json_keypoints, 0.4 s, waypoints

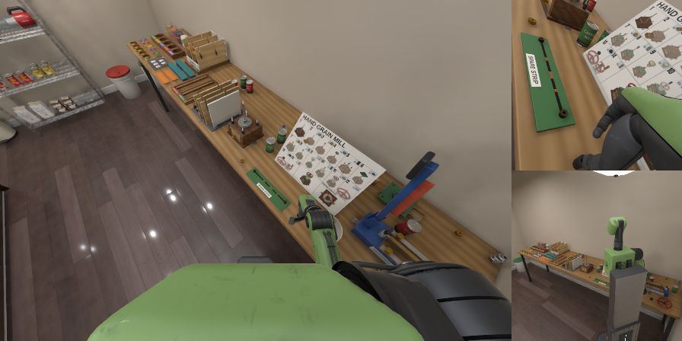R 376 -199 63, 0 0 -100, 99 -11 0, 14, tips 15 26 124, 16 68 126, 7 44 74, -10 40 66. Base. Head 0 58. Camera 118 0 803, 53 0 -85, 0 -100 0
{"arm": {"points": [375.9, -198.9, 182.9, 359.1, -197.1, 62.8, 393.1, -201.0, 62.9], "thumb": [15.4, 26.5, 124.3], "index": [15.6, 67.8, 125.6], "middle": [6.5, 43.7, 73.9], "ring": [-10.0, 40.3, 65.7]}, "base": [0.0, 0.0, 0.000], "head": [0.000, 1.011]}

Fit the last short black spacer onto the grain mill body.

{"arm": {"points": [366.9, -205.1, 141.0, 349.7, -202.9, 21.0, 384.5, -207.1, 21.0], "thumb": [15.5, 26.1, 124.3], "index": [15.6, 68.6, 125.6], "middle": [6.5, 43.8, 74.0], "ring": [-10.0, 40.7, 66.0]}}
